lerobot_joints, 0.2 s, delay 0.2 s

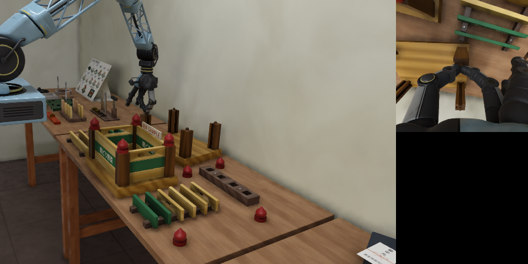R joints -8 50 22 91 -24 44 -58, 734 292 199, 0 0 -100, -16 99 0, 0, tips 0 -14 175, 30 112 167, 0 5 175, -30 111 167. Torso joints 666. Base. Camera -97 -1284 648, 57 77 -30, 82 -57 7
{"j1.pos": -8.5, "j2.pos": 49.6, "j3.pos": 22.0, "j4.pos": 91.1, "j5.pos": -24.2, "j6.pos": 44.0, "j7.pos": -58.3, "grip.pos": 0, "thumb_x.pos": 0.0, "thumb_y.pos": -13.7, "thumb_z.pos": 175.0, "index_x.pos": 30.3, "index_y.pos": 111.7, "index_z.pos": 167.0, "middle_x.pos": 0.0, "middle_y.pos": 4.7, "middle_z.pos": 174.8, "ring_x.pos": -30.3, "ring_y.pos": 111.5, "ring_z.pos": 167.1, "t1.pos": 665.9, "forward.pos": 0.0, "left.pos": 0.0, "turn_left.pos": 0.0}

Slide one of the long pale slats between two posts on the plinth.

{"j1.pos": -8.3, "j2.pos": 49.1, "j3.pos": 22.1, "j4.pos": 91.1, "j5.pos": -24.0, "j6.pos": 44.6, "j7.pos": -58.4, "grip.pos": 12, "thumb_x.pos": 0.0, "thumb_y.pos": -21.7, "thumb_z.pos": 175.1, "index_x.pos": 30.3, "index_y.pos": 124.7, "index_z.pos": 157.0, "middle_x.pos": 0.0, "middle_y.pos": 19.9, "middle_z.pos": 178.4, "ring_x.pos": -30.3, "ring_y.pos": 124.5, "ring_z.pos": 157.1, "t1.pos": 665.9, "forward.pos": 0.0, "left.pos": 0.0, "turn_left.pos": 0.0}
